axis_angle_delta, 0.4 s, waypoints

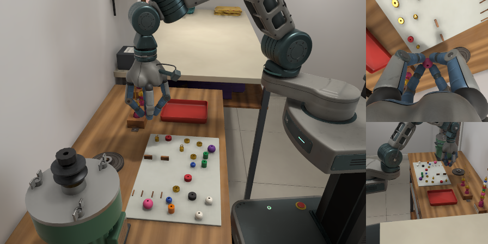R 602 -20 134, 0 0 -100, 99 13 0, 20, tips 0 -18 158, 20 0 158, 0 20 158, -18 0 158. Base. Camera 571 719 555, -8 -84 -53, -100 9 1

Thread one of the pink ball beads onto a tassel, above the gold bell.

position: 1.1 -8.2 5.1; rotation: 0.00 0.05 1.00 11.4; gripper: 0.5; thumb: 0.0 0.3 -0.1; index: -0.4 0.0 -0.2; middle: 0.0 -0.5 -0.2; ring: 0.5 0.0 -0.2
base: 0.0 0.0 0.0
